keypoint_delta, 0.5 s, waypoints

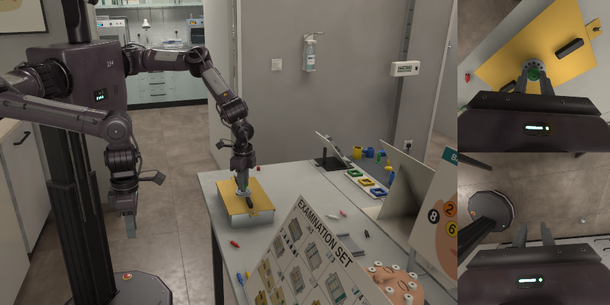R -270 547 823, 0 100 0, 19 0 -98, 28. L 36 613 1191, 0 100 0, 47 0 88, 24. Base. Camera 709, -1 38 93, 100 3 0

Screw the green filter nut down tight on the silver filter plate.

R500499500 L500500500499499461501500539 B500500500
